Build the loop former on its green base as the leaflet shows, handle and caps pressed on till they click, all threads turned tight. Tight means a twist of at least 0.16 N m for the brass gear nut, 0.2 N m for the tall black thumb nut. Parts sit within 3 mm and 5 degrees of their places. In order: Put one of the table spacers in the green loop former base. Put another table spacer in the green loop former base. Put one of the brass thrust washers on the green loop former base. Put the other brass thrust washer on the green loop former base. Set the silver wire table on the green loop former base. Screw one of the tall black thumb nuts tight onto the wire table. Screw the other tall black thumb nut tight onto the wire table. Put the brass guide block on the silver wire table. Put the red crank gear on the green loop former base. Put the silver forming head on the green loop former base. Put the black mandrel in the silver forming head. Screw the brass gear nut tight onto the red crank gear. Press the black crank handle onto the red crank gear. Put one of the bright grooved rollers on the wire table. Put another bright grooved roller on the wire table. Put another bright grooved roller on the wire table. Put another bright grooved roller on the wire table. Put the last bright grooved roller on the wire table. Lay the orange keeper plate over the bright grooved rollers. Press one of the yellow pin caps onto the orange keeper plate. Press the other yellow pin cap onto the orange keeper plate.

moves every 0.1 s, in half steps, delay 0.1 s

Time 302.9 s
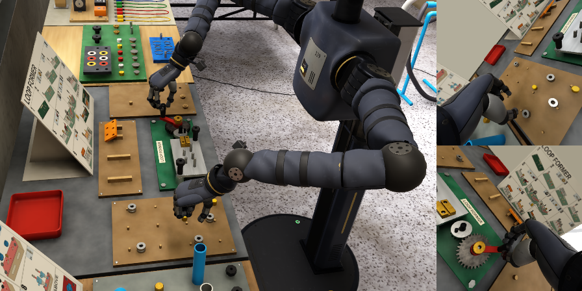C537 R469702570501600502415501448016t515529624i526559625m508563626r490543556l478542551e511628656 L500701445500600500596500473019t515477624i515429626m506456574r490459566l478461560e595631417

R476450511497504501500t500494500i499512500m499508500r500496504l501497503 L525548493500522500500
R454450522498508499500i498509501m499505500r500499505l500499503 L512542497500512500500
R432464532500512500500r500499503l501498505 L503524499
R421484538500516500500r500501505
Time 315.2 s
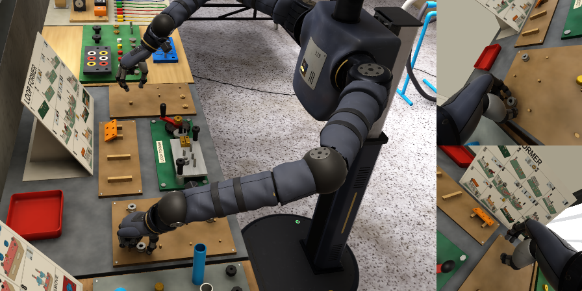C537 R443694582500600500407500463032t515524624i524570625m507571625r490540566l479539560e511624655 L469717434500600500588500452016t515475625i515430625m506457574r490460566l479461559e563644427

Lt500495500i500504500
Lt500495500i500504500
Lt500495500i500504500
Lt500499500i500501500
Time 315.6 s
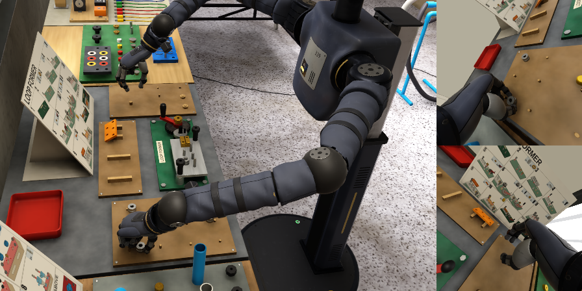C537 R443694582500600500407500463032t515524624i524570625m507571625r490540566l479539560e511624655 L469717434500600500588500452008t515469625i515434625m506457574r490460566l479461559e563644427

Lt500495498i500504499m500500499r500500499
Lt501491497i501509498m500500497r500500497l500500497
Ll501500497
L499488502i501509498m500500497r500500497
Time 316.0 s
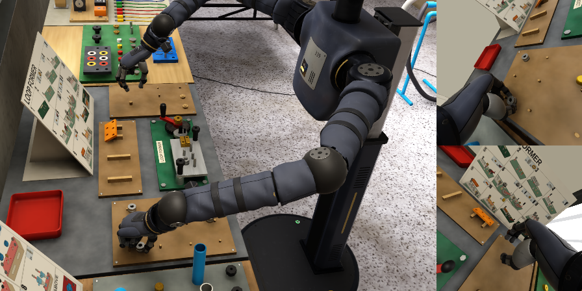C537 R443694582500600500407500463032t515524624i524570625m507571625r490540566l479539560e511624655 L469717434500600500588500452006t515468624i515435625m506457572r490460564l479461558e563644427

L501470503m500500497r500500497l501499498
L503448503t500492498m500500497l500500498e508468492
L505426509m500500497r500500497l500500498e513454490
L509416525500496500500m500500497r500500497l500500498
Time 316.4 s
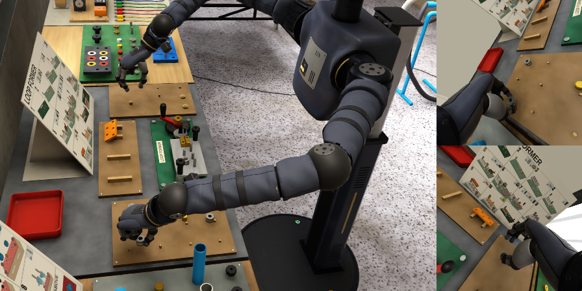C537 R443693582500600500407500463032t515524624i524570625m507571625r490540566l479539560e511624655 L469710435500600500588500452006t515468624i515436626m506456569r490460561l479460555e565640426

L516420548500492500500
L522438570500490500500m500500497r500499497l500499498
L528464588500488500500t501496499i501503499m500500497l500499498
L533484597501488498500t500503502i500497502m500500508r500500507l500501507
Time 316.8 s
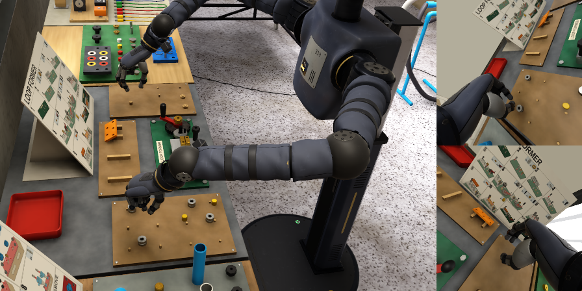C537 R443694582500600500407500463032t515524624i524570625m507571625r490540566l479539560e511624655 L473695446500600500591500458000t515460622i516443624m506456565r490460558l478460553e570631423

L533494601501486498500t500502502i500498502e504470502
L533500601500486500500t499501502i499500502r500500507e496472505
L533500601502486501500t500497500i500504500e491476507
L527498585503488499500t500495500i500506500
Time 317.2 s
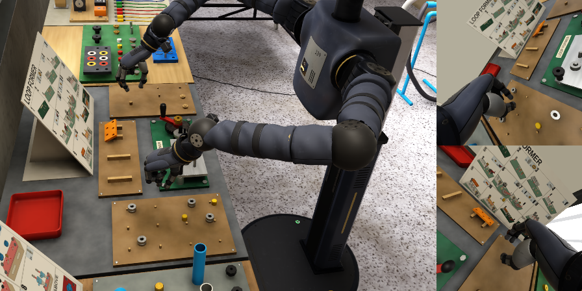C537 R443694582500600500407500463032t515524624i524570625m507571625r490540566l479539560e511624655 L481694468500600499594500466000t515462624i516442626m506457574r490460566l478461560e572624423

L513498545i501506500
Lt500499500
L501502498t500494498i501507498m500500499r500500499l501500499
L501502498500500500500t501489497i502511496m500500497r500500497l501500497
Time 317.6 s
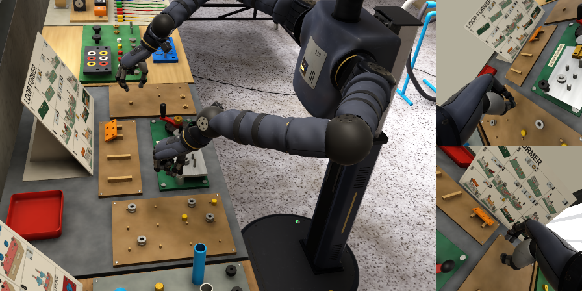C537 R443694582500600500407500463032t515524624i524570625m507571625r490540566l479539560e511624655 L483693476500600500596500470000t515459625i517447626m506457574r490460566l478461560e570622424

Lt500494498i500505498
Lm500500497r500500497l500500497
L499500497t500496498i500504498m500500498r500500498
L493504482500498500500t500502500i500498500m500500499r500500499l501500500
